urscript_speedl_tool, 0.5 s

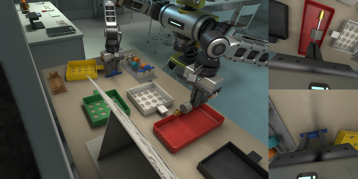R -94 497 807, 0 100 0, -85 0 -53, 35. L 219 391 451, 0 100 0, -56 0 83, 5. Base. Camera 520, 2 61 80, 100 -3 0

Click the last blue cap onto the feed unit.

speedl(in_tool([-0.014, -0.032, -0.137, 0.00, 0.00, 0.00]), a=5) # right
rq_move(255) # right
speedl(in_tool([0.000, 0.000, 0.000, 0.00, 0.00, 0.00]), a=5) # left
rq_move(255) # left
set_base([0.000, 0.000, 0.000])
